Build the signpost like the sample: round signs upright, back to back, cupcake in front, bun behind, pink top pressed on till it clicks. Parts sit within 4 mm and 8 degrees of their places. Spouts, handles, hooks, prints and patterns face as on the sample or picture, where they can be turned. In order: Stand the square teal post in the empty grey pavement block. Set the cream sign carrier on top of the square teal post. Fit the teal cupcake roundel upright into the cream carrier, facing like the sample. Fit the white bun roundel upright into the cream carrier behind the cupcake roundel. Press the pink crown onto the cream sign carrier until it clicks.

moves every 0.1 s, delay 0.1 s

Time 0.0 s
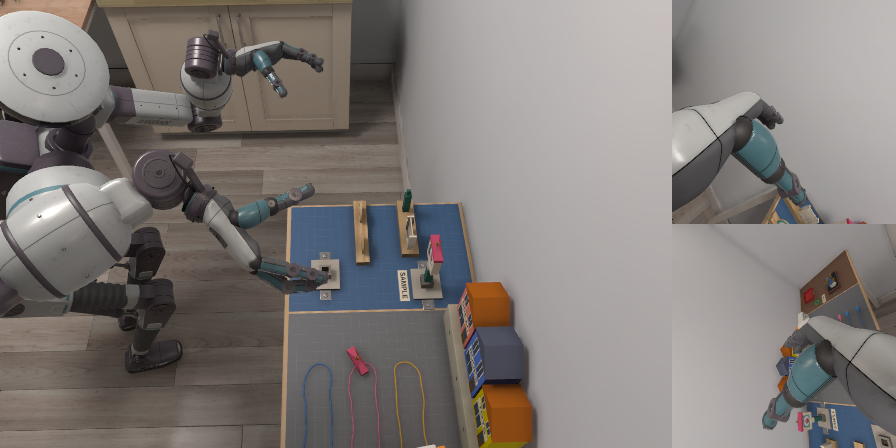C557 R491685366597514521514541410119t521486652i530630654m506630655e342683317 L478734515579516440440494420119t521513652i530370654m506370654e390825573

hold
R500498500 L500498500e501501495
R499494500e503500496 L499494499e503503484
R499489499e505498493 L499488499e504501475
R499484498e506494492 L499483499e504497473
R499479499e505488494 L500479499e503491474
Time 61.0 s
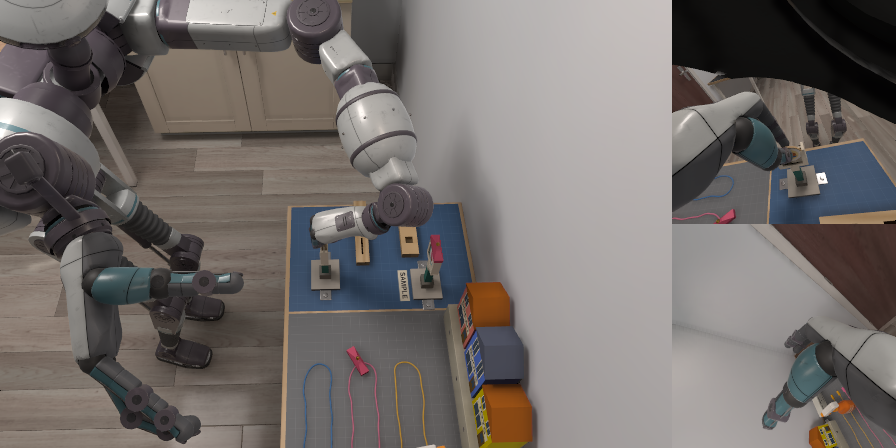C557 R468628296595514473470541414119t521486652i530630654m506630655e319635309 L494759409483596524597511522000t521455653i524428655m509444579e491686497

Lt500503500m500504507
Lm500501508
Lm500500506
hold
Lm500500503
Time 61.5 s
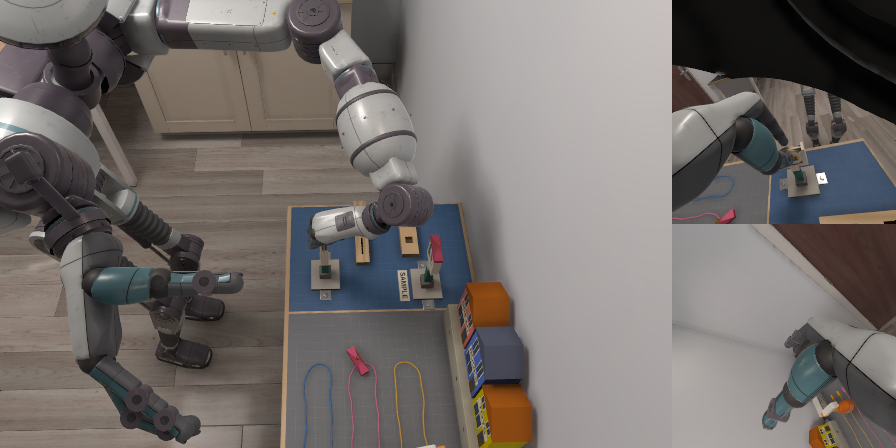C557 R468628296595514473470541414119t521486652i530630654m506630655e319635309 L494759409483596524597511522004t521459653i524424655m509446591e491686497

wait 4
Rm500499500
Ri497500500m500482500
Ri494500500m500450485
Ri493500499m502433457
Ri494500499m503446442
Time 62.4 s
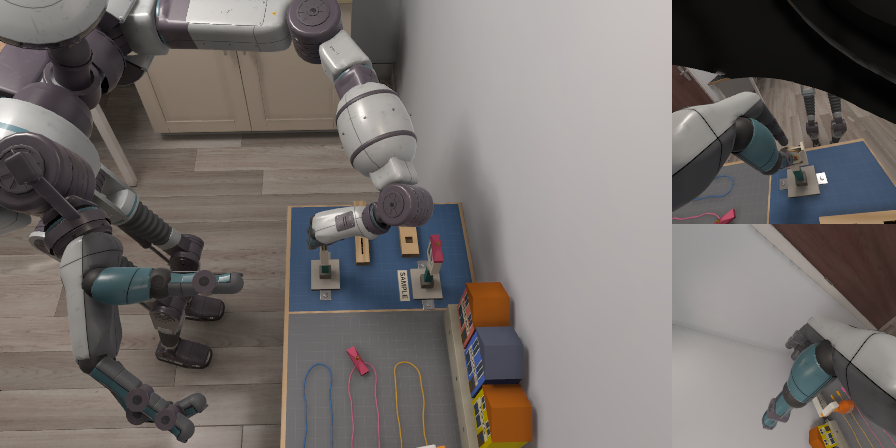C557 R468628296595514473470541414105t521486652i526629653m505594648e319635309 L494759409483596524597511522004t521459653i524424655m509446593e491686497

Rm503474455
Ri499500500
Rm500498493
hold
Rm500500499
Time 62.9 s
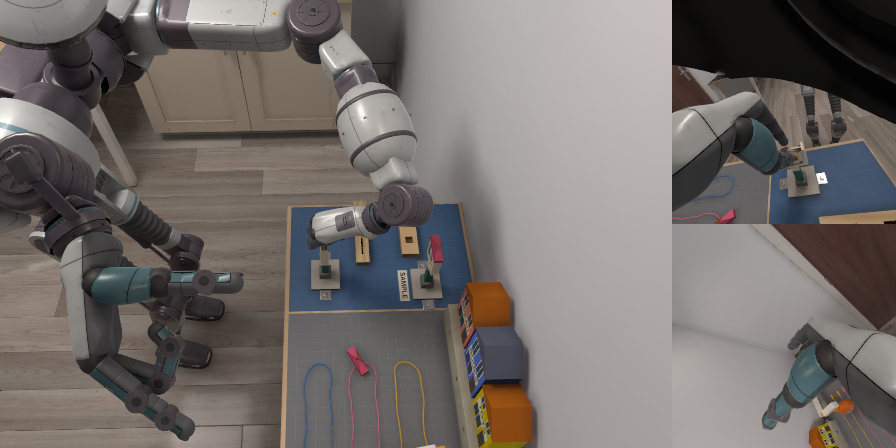C557 R468628296595514473470541414085t521486652i522629653m508554593e319635309 L494759409483596524597511522004t521459653i524424655m509446593e491686497

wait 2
R502507502499498500500t500501500i500494501 L500497500
R504514504498495501500t500504501i500489502 L500493499
R506524505497491502500t500507501i500487501 L501489498
R507531507495488502500t500509501i500489501 L501486498500499500500
R510542510494485502500t500511500i500490500 L501484501500496500500
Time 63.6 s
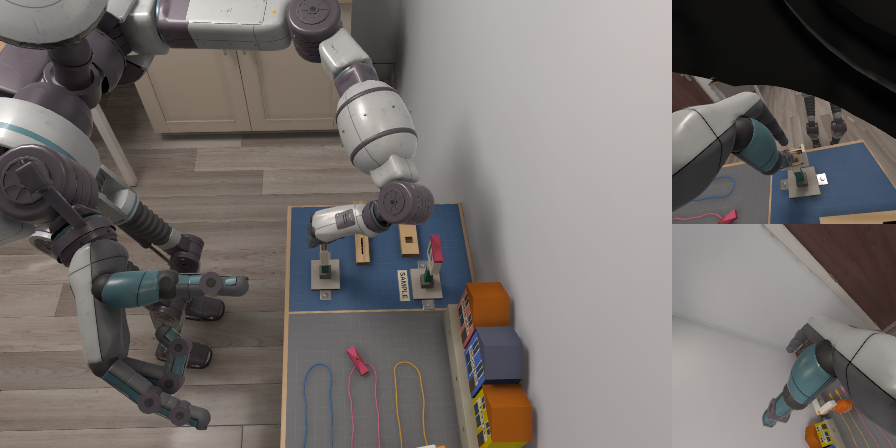C557 R470633298597515479475538411076t522490653i522619654m509554593e318639307 L495756409483596524597511522004t521459653i524424655m509446593e490685497

R513549513493483502500t500511500i500490500e489532489 L501483506500492500500
R514552515492481503500t500511500i500489500e488525494 L502486513500486500500e502502532
R514553515491480503500t500511500i500489500e488518498 L502489519500481500500e502513545
R515552516492480503500t500511500i500489500e491514498 L502493525500475501500e500517559
R515553515492480503500t500511500i500489500e496511498 L501495529500471501500e496509568
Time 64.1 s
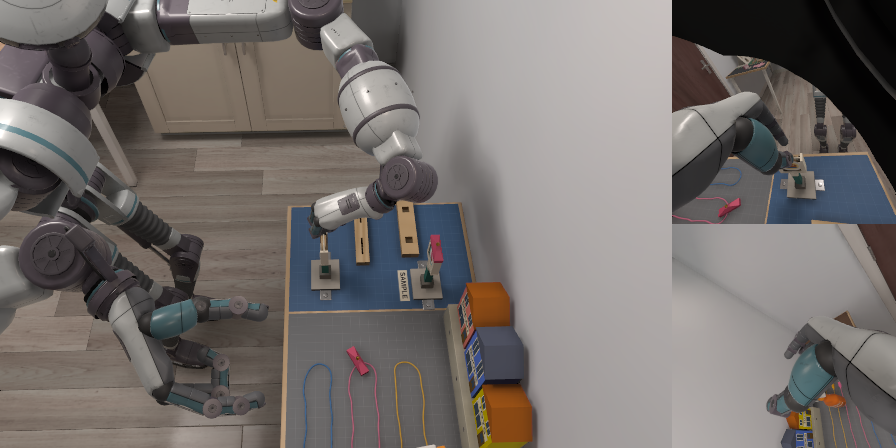C557 R476658305598518507503525403051t522507653i522602655m509554593e313654302 L495749413480596521591511540004t521459653i524424655m509446593e491685509

R515553514492481503500t500511500i501489500e501510496 L501497532499468500500e491500574
R515553513492481503500t500511500i501489500 L500497532499467500500e486495574
R515553513492480503500t499510500i500495500 L499496532499467500500e481493573
R515553513492480503500t500510500i500495500 L499496532499467500500e476491571
R516553514492481504500t500510500i500497500e517519488 L499496532499467500500e472489568
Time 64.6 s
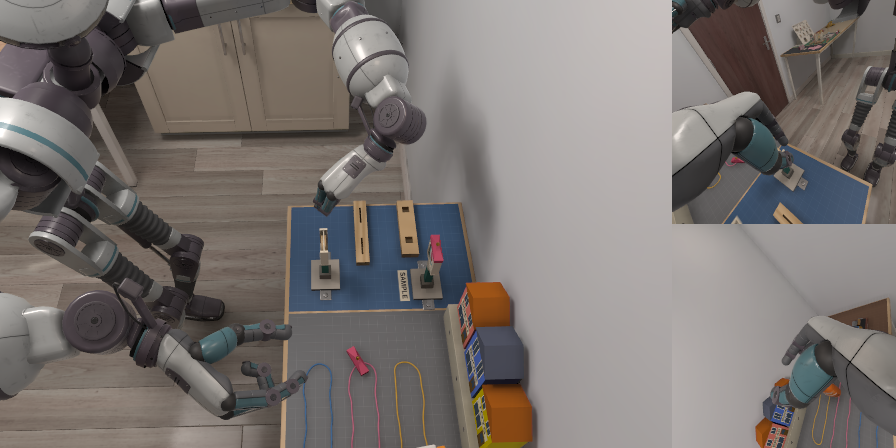C557 R484686314589527538536512407027t522523653i523586655m509554593e315661299 L495747428472596507557510581004t521459653i524424655m509446593e486685545

R516553514491481504500t500501499i500495499e521528486 L500496533499467500500e469487564
R517553514491481503500t501512497i502484496m500500497e524528487 L499497532499468500500e466485560
R517550514492481503500t500501500i500499500m499500500e526519489 L499494530499469500500e464483553
R513542511494485503500t500502501m500500501e525508492 L498496522499477500500e473486537
R509529508496489502500t500498501i500504501m500500501e520502495 L499496514499486500500
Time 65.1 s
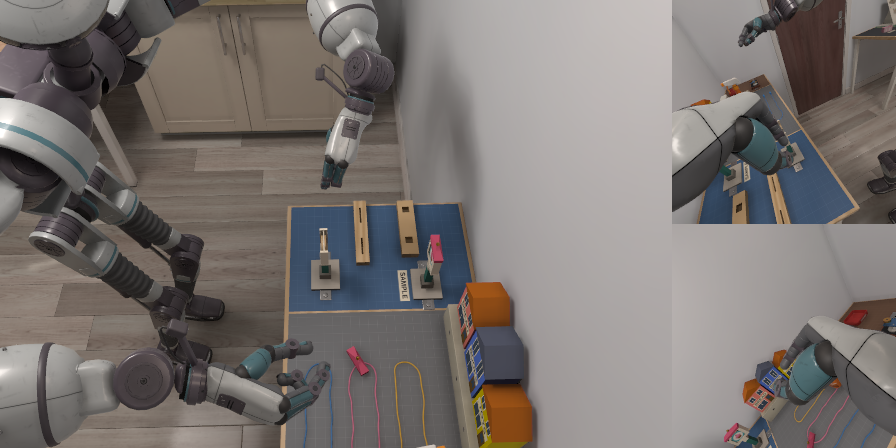C557 R492714323569539561565502424009t522535652i524575653m509554591e326673293 L495744443473596490503511599004t521459653i524424655m509446593e471678576

R508524506496491501500t501511497i502489497m500500497 L499499509500491500500
R508524507496492501500t500501500i500501500m500500501 L500498508500491500500
R508523506496492502500i499505501m500500501 L500499507500492500500
R506518506497493502500t499494502 L500499505500495500500
R506516506497493501500i499504501 L500499504500496500500
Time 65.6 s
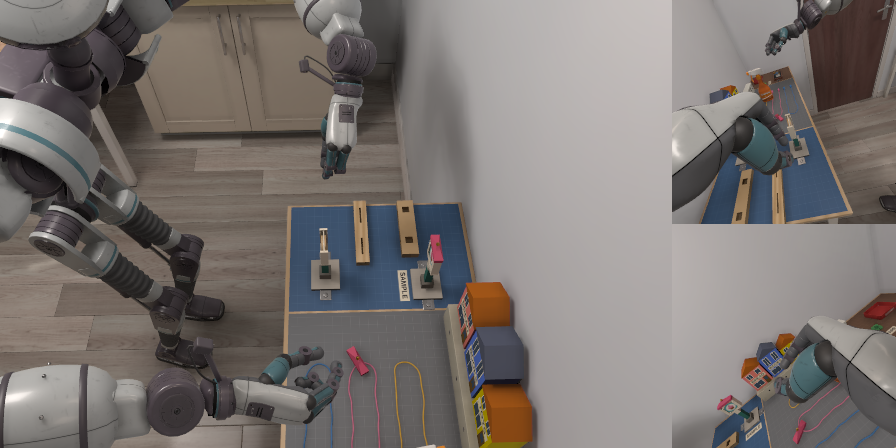C557 R495728327557545568577499436010t522536652i524579654m508554593e336673290 L495743448476596484483512598004t521459653i524424655m509446593e464674585

R506517506497494501500 L500500503500497500500
R506516504498494501500 L500500503500497500500
R505516504498494501500e521487501 L500499502500497500500
R505516505497494501500 L500499503500497500500
R507518506497494501500
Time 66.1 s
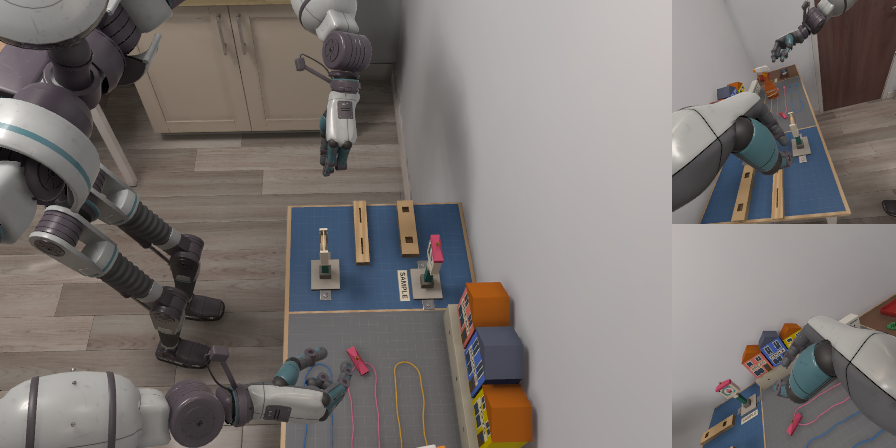C557 R498736330548550572584498446015t521533653i523583655m509554593e346667290 L495743450477596483477512597004t521459653i524424655m509446593e462672587

R507519507497493501500
R508521506497492501500
R508521506497492501500
R507522506496492501500
R508524508496491502500
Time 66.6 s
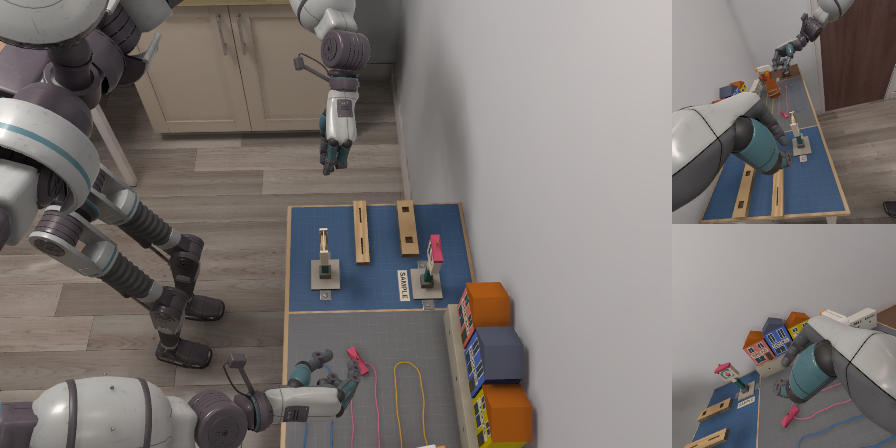C557 R501746333537555575590497457015t521533653i523583655m509554593e359663290 L495743450477596482476512596004t521459653i524424655m509446593e461672588

R509526509496490502500
R510528509496490502500e541495507
R510531509495490502500e547492511
R512535511494488502500e560488518
R513539513494486502500e569489524
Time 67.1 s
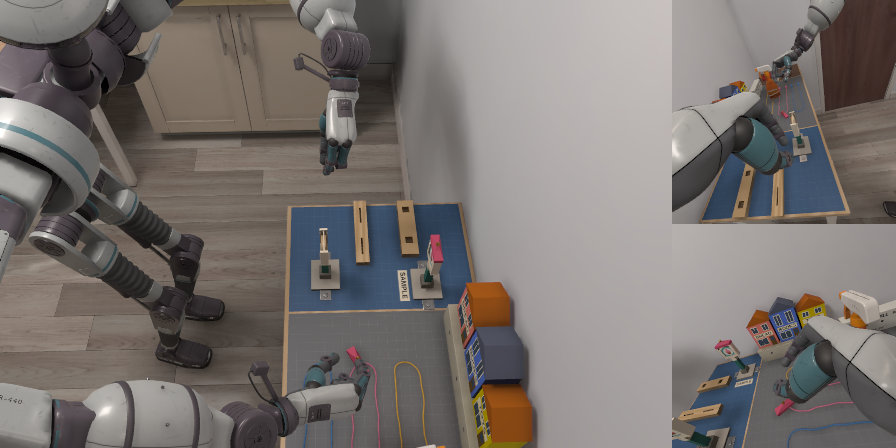C557 R505761337522561576597497474015t521533653i523583655m509554593e379660294 L495743450477596482476512596004t521459653i524424655m509446593e461672588

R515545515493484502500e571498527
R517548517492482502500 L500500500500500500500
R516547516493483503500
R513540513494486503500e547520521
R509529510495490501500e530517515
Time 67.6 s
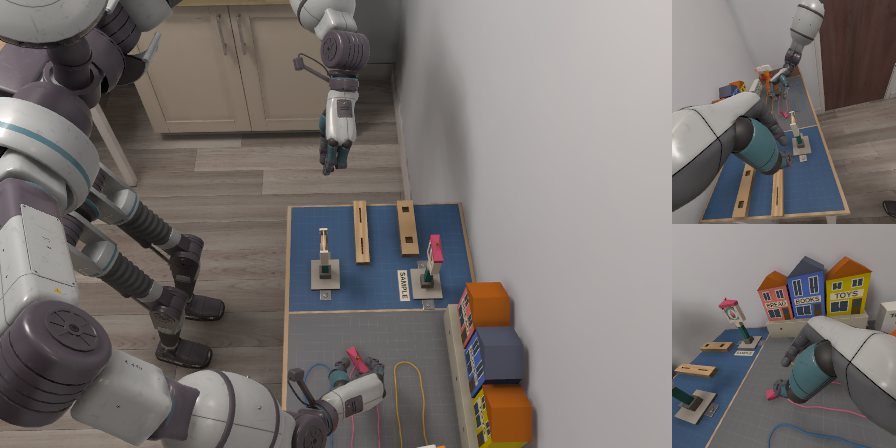C557 R511784345498570571600500503015t521533653i523583655m509554593e415661307 L495743450477596483476512596004t521459653i524424655m509446593e461671588

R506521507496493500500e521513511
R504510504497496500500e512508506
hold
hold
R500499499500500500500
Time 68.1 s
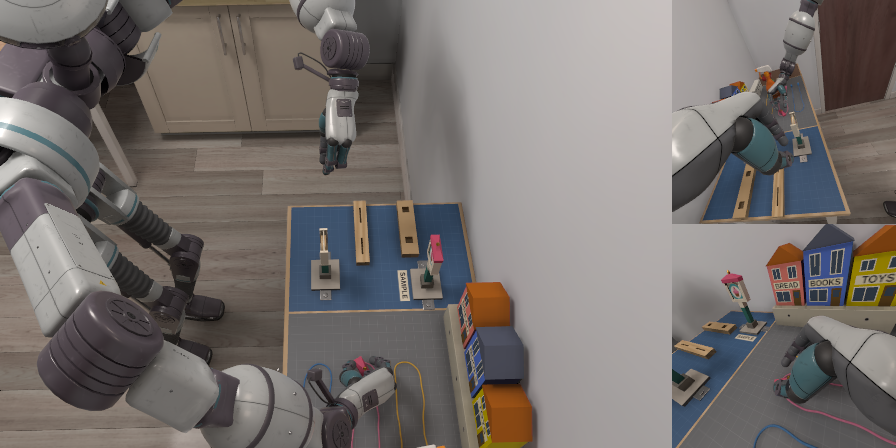C557 R514794348488574566599503515015t521533653i523583655m509554593e426668312 L494742450477596483476512596004t521459653i524424655m509446593e461671588

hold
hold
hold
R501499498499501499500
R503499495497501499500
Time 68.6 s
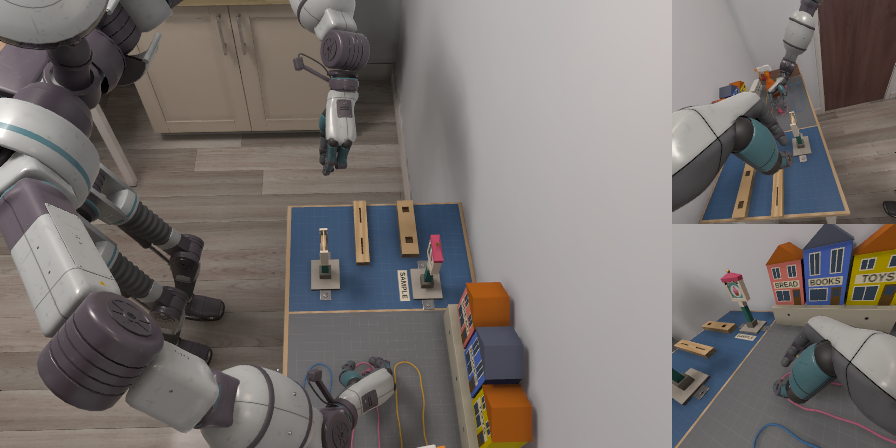C557 R514794348488574566599503515015t521533653i523583655m509554593e425667312 L495743450477596483476512596004t521459653i524424655m509446593e461672588

R506498492494501498500
R508497490492502498500
R509497488491502497500
R510497486489502497500
R509498485489502497500
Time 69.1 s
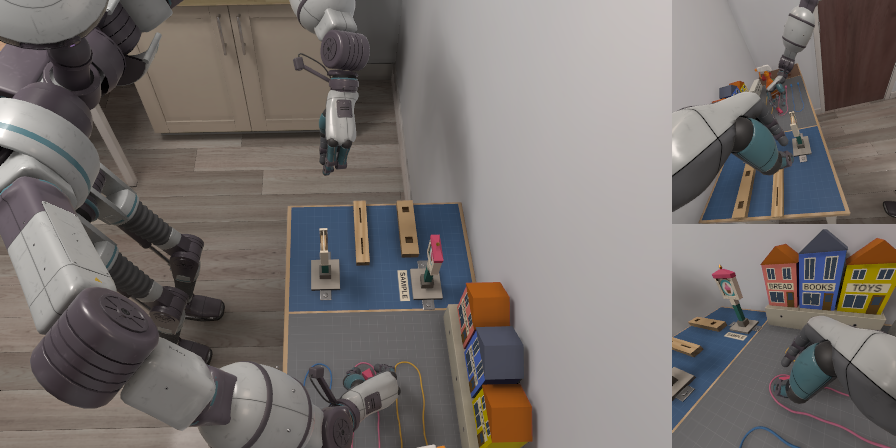C557 R517793343492581558599501513015t521533653i523583655m509554593e424664312 L495743450477596483476512596004t521459653i524424655m509446593e461672588

R507499487491503497500
R504500490493502498500
R503500494495501498500 L500500500
R502499497
hold
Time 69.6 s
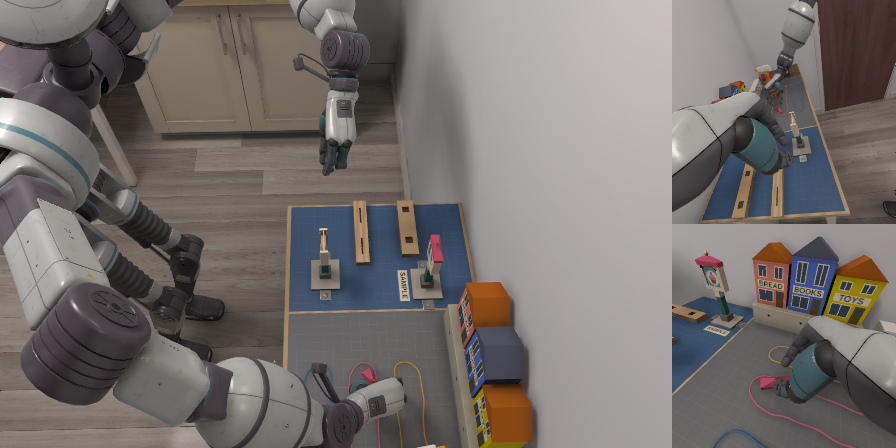C557 R521793337497589546600498509015t521533653i523583655m509554593e423661312 L495742450477596483476512596004t521459653i524424655m509446593e461672588

R500500500
hold
hold
R500504502500500501500
R500509504
R500514507
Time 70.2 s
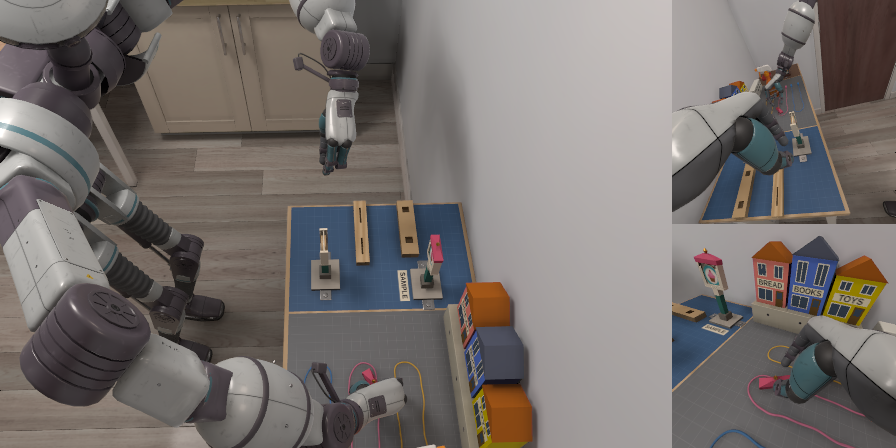C557 R521794337497589545600498509015t521533653i523583655m509554593e423662312 L494742450477596483476512596004t521459653i524424655m509446593e461672588

R499515507501500500500t500503500i500499500
R498513506t500502500
R498510505t500505499i500496499m500500499
R499505503500500500500t500501500i500499500m500500501
R500503501m500500501
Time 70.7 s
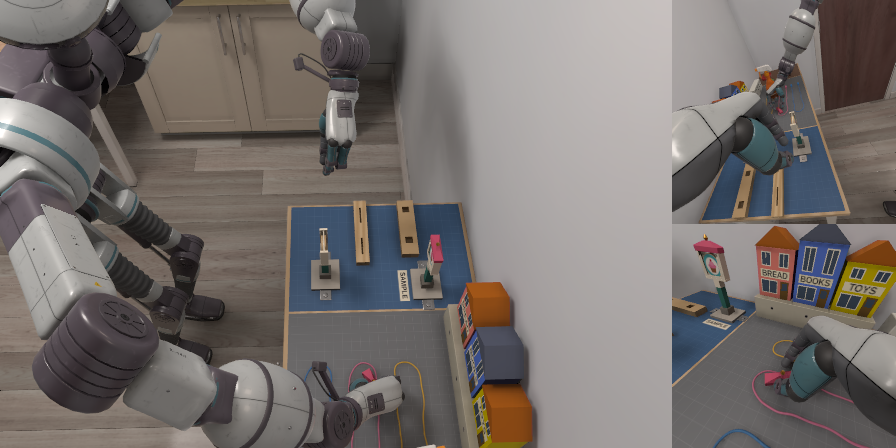C557 R520800340497589546600499509011t521536653i523581654m509554592e424667311 L495742450477596483476512596004t521459653i524424655m509446593e461672588

Rt500504499i500496499m500500499
Rt500501500i500499500m500500499
Rt500503500i500497500
Rt500502501i500498501m500500501
Rt500503500i500497500
Rt500504500i501496500
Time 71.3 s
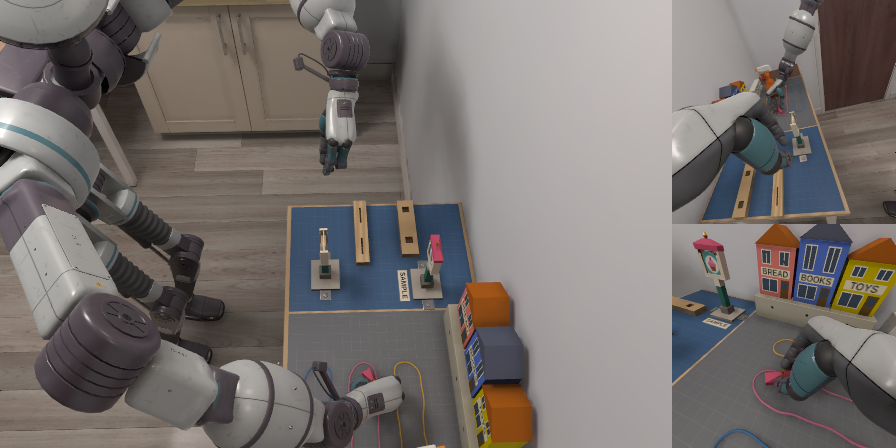C557 R520800340497589546600499510007t521539653i523578655m509554592e425667311 L495743450477596483476512596004t521459653i524424655m509446593e461672588

Rt500505500i501495500
hold
Rt500504500i500495500
Rt500503499i500497499m500500499
Rt500505498i500495498m500500497
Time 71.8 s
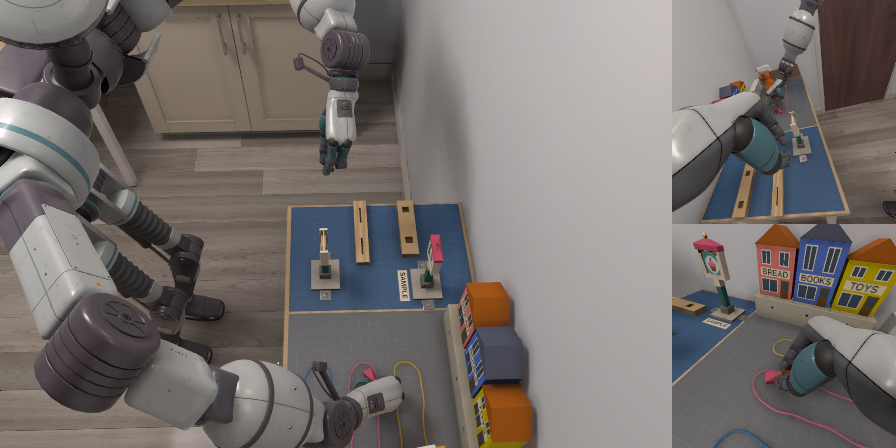C557 R520800340497589546600499510000t522543654i524574655m509554593e425667311 L495743450477596483476512596004t521459653i524424655m509446593e461672588

Rm500499496
Rt500507498i501493498m500500496
Rm500500496
Rm500500496
Rm500500497
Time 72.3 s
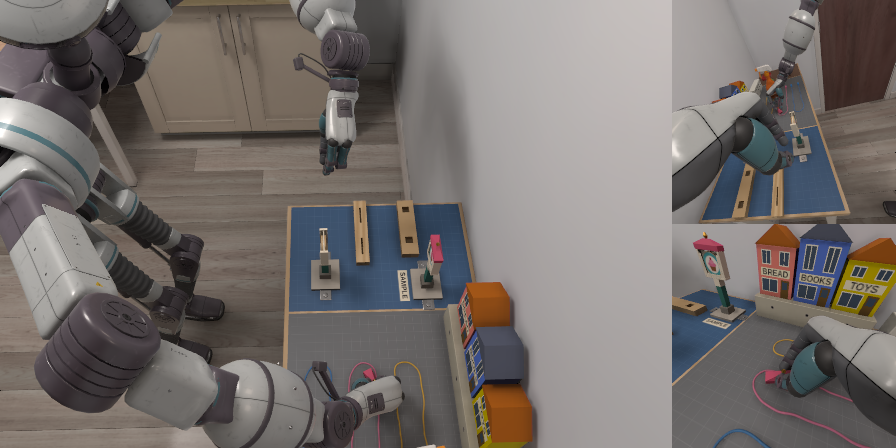C557 R520800340497589546600499510000t522544653i524572655m509554588e425667311 L495743450477596483476512596004t521459653i524424655m509446593e461672588

hold
R500498500
R500495500
R500491500
R500488501
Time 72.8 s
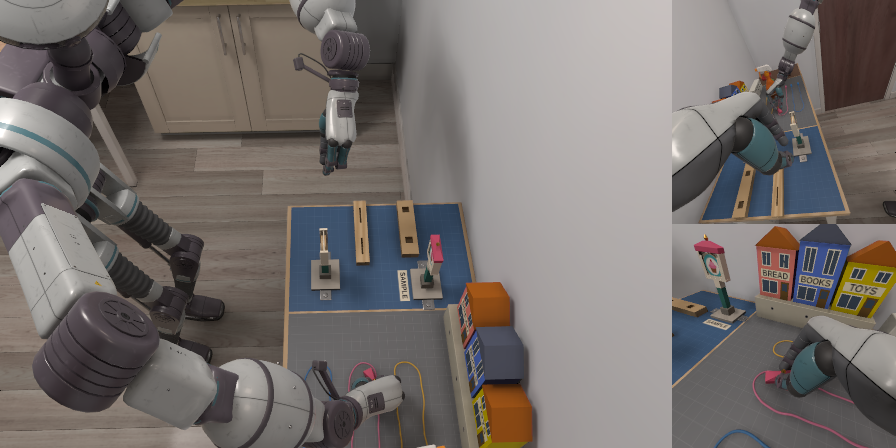C557 R520799340497589546600499510000t521544653i524572655m509554585e424666311 L495743450477596483476512596004t521459653i524424655m509446593e461672588

R501485506500501500500
R503482513500502500500
R504480523500503500500
R505478530500504500500
R503477539500506501500
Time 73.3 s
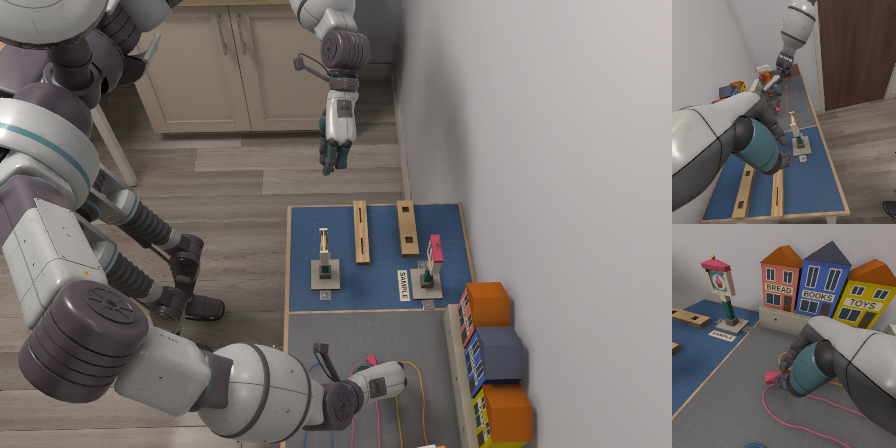C557 R522790346499589546600499506000t521544653i524572655m509554585e423660312 L495743450477596483476512596004t521459653i524424655m509446593e461672588

R501476545500507501500
R497473548500507500500
R492473548500507500500
R487472548500508499500
R483473547501508500500e475520478
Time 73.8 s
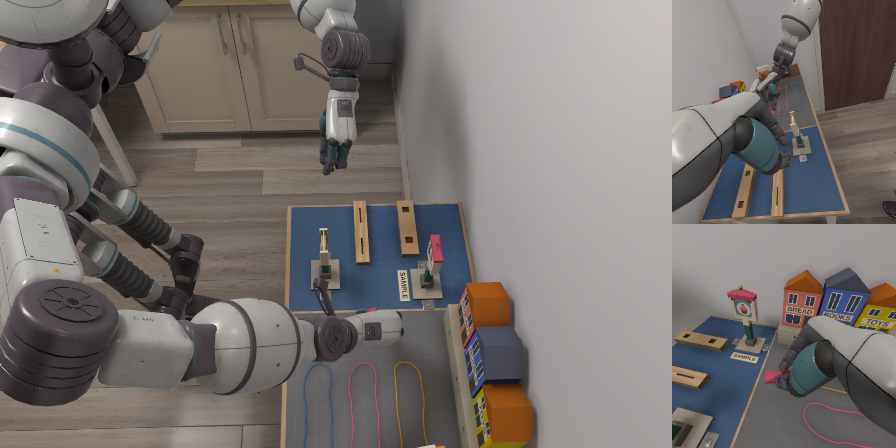C557 R521777370504589545600499493000t521544653i524572655m509554585e416655310 L495743450477596482476512596004t521459653i524424655m509446593e461672588

R480472545501507500500e480514484
R479470545501507499500e488510491
R475473544500507500500e491508493
R474470542500507500500e495502497
R467478537500507501500e499499501
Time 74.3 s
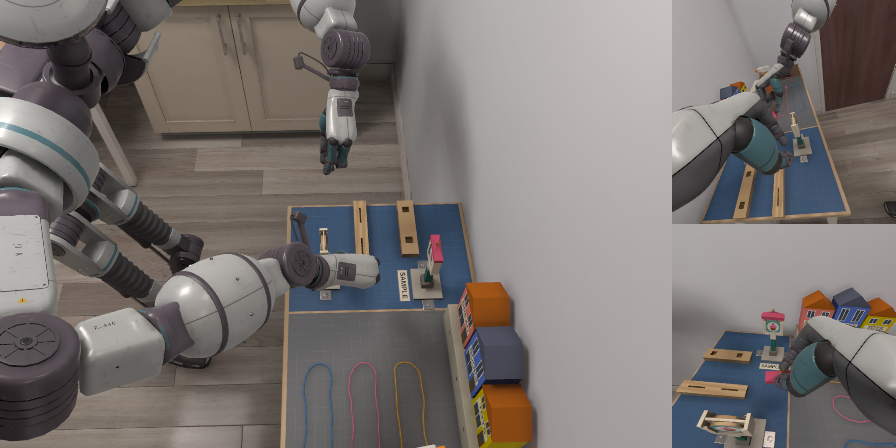C557 R511762393511589545598498480000t521544653i524572655m509554585e406662302 L495742450477596482476512596004t521459653i524424655m509446593e461671588

R466476533501507500500
R467484527501506500500
R472489522500505500500
R478497515500504501500
R484501510
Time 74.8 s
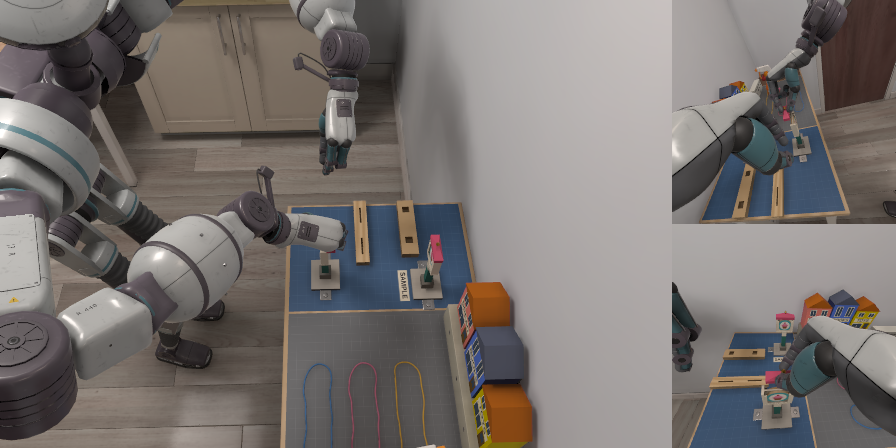C557 R495753408516589543595498468000t521544653i524572655m509554585e406661302 L494742450477596483476512596004t521459653i524424655m509446593e461672588

R492506504500501500500
R497507501
R500506500
hold
hold
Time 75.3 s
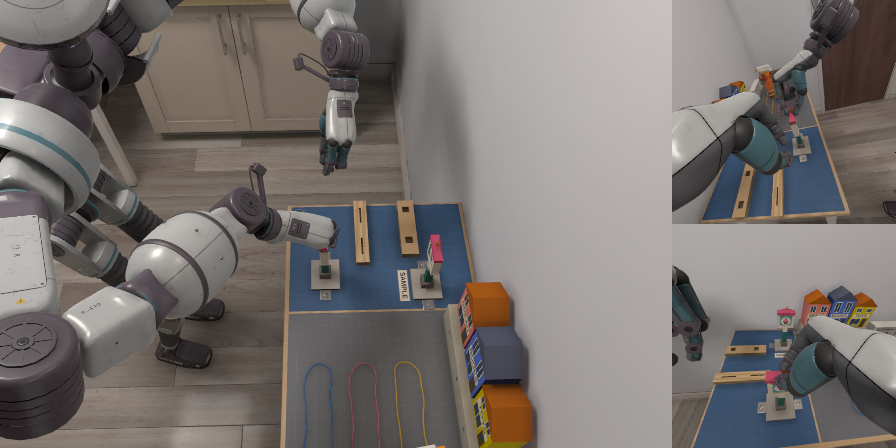C557 R492755410517589543594498467000t521544653i524572655m509554585e407662302 L495743450477596483476512596004t521459653i524424655m509446593e461672588

hold
R501502499500500501500
R502504498
R502505498
R501505499
R500504500
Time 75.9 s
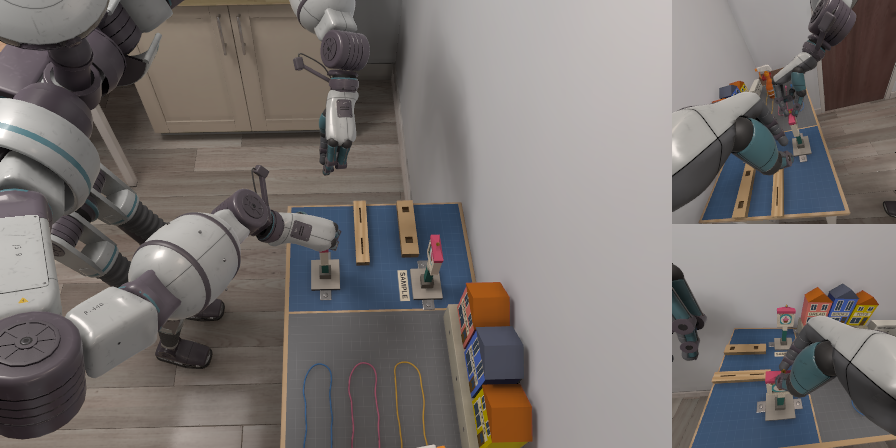C557 R493757409516589543594499467000t522544653i524572655m509554585e408663303 L495743450477596483476512596004t521459653i524424655m509446593e461672588

R499505500
R500507500
R500508500
hold
hold
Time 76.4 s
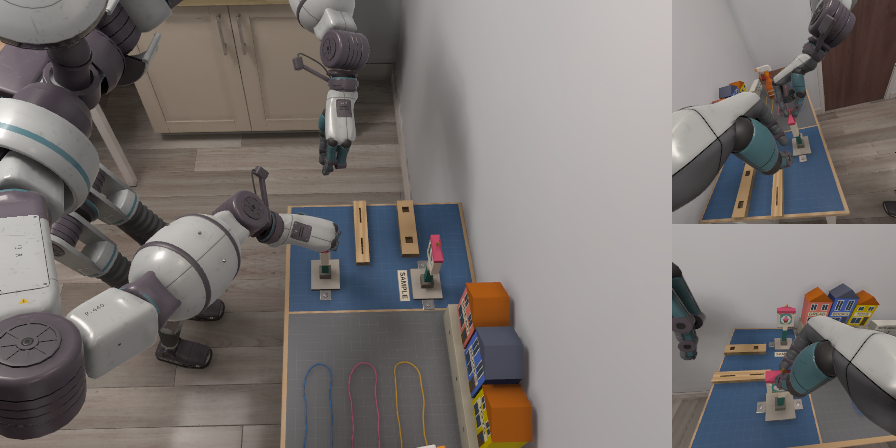C557 R493757409516589543594499467000t522544653i524572655m509554585e408663302 L494742450477596483476512596004t521459653i524424655m509446593e461672588

R500503500t500503499i500497499
R500500500t499500500i500499500
Rt500499500i500501500
hold
Rt500499500i500501500
Rt500499500i500502500
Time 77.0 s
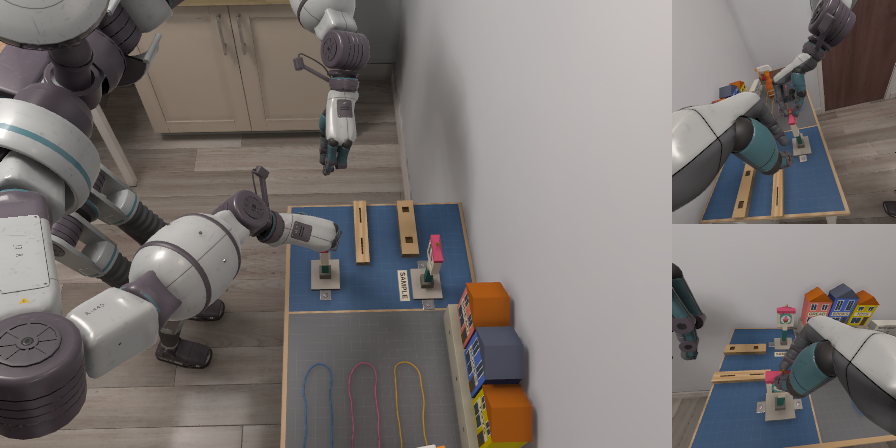C557 R493757409516589543594499467001t522543653i524573655m509554585e408663303 L495742450477596483476512596004t521459653i524424655m509446593e461672588

Rt500495500i499505500
Rt500494500i499506500
hold
Rt500498500i500501500m500500503
R500499500m500499504
R499496499m500499504
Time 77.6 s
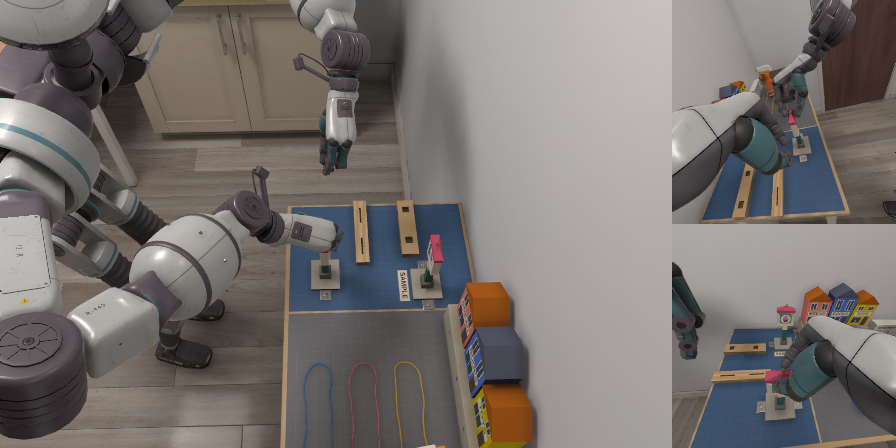C557 R493757409516589543594499467009t522537653i523579655m509554586e408663303 L495742450477596483476512596004t521459653i524424655m509446593e461672588

R499493499t500498500i500502500m500500503
R499489498t500495500i499506500m500500503
R499487496t500492500i499509500
R500486490t500490500i498511500m500501502
R501487483t500490500i499510500e478500490
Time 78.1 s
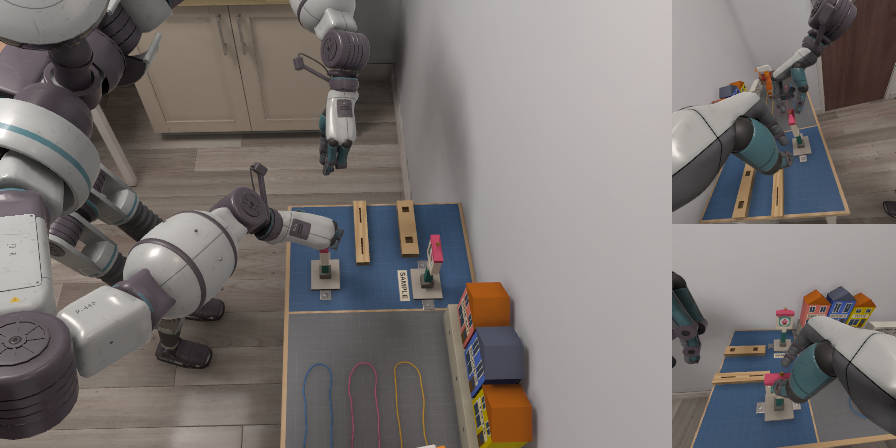C557 R493753408516589543594499467016t522533653i523584655m509553591e405661302 L495742450477596482476512596004t521459653i524424655m509446593e461672588

R503490475i499506500
R504496468
R505501460
R506505456
R506505459
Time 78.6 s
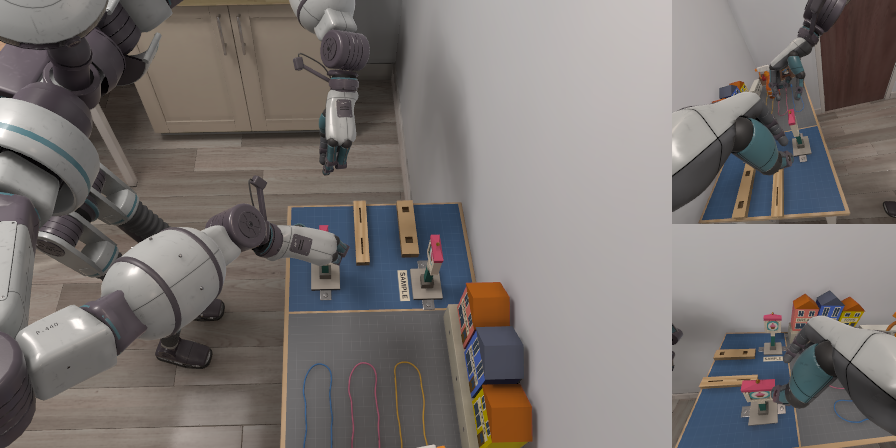C557 R494749395516589543594499467030t521523653i522593655m509554592e391662296 L495743450477596482476512596004t521459653i524424655m509446593e461672588

R506505465501501500500
R505504474
R503503482
R501501491
hold
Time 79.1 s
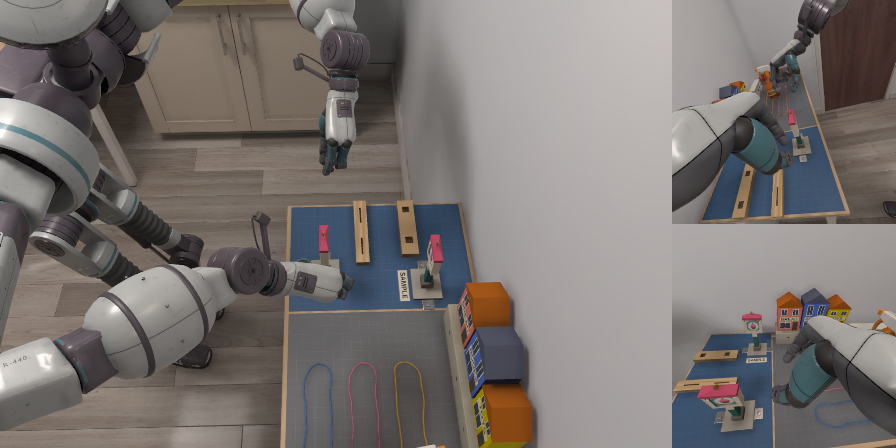C557 R496752378516588544594500466031t521523653i522593655m509554593e379668292 L495742450477596482476512596004t521459653i524424655m509446593e461672588

hold
hold
hold
hold
hold
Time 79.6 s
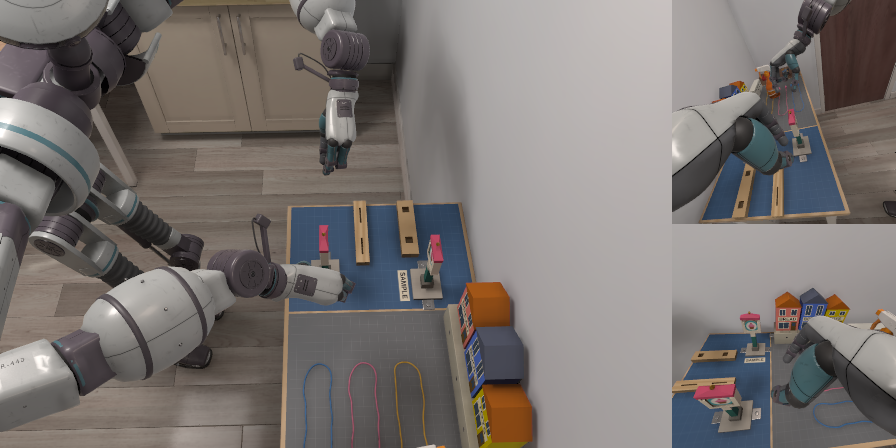C557 R496752377516588544594499466031t521523653i522593655m509554593e379668291 L495743450477596483476512596004t521459653i524424655m509446593e461672588

hold
hold
hold
hold
hold
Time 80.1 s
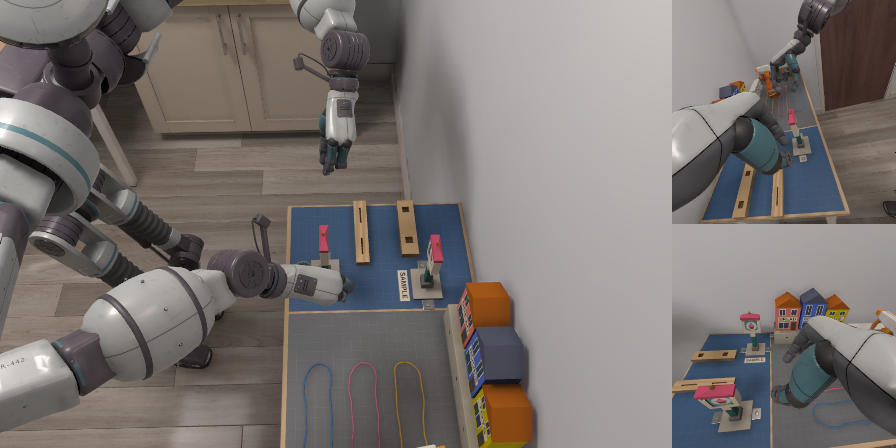C557 R496752377516588544594499466031t521523653i522593655m509554593e379668291 L495743450477596483476512596004t521459653i524424655m509446593e461672588

done
